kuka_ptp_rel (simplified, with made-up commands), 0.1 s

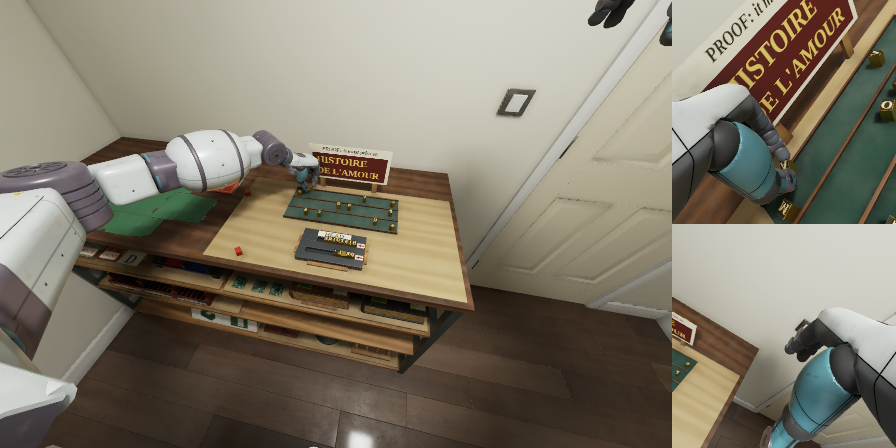R joints 113 56 -55 108 -102 105 -134, 631 -289 583, 0 0 -100, 100 0 0, 119, tips 21 -14 152, 30 130 154, 6 130 155. L joints 86 49 -85 82 72 -37 7, 849 263 56, 10 -1 -99, -86 50 -10, 2, tips 21 -42 153, 24 -75 154, 8 -54 87. Torso joints 531. Base. Head 12 47. Camera 153 16 626, 66 14 -74, 20 -98 0

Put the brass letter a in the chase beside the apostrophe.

L: PTP_REL {A1 0.57, A2 0.17, A3 0.15, A4 0.47, A5 0.33, A6 -0.96, A7 -0.59}
L: GRIP(0.0)
L: SET_middle({middle_x 0.0, middle_y -0.4, middle_z -2.2})
